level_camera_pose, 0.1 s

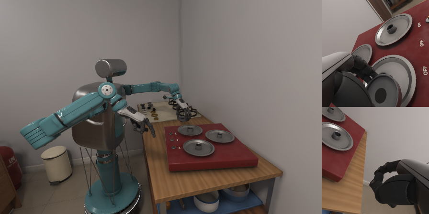R -109 297 572, 0 100 0, 97 0 -24, 0, tips 32 78 95, 29 110 121, 5 40 64. L 133 386 988, -1 100 0, -64 -1 77, 70, tips 15 -4 125, 21 -88 126, 4 -88 126. Base. Camera 529, -1 29 96, 100 5 0
R473574393500600500597500476000t500500500i500500500m500500500 L533596497499600500436499577070t500500500i500500500m500500500 B500500500

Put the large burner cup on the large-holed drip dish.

L541597488500600500434500575055t501484500i499510500m500505499
